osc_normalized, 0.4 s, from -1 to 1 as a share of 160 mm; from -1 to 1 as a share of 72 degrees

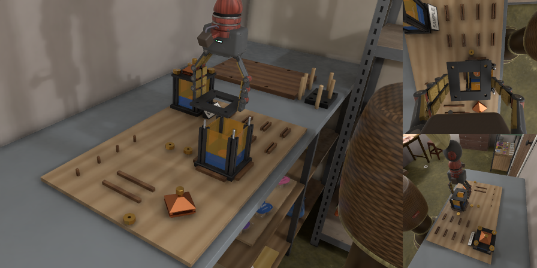R 471 234 183, 1 -1 -100, -99 -16 -1, 106. Camera -21 871 546, 56 -66 -50, -74 -67 5

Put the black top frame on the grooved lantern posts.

[-0.168, 0.050, -0.057, 0.000, 0.000, 0.000, -0.45]
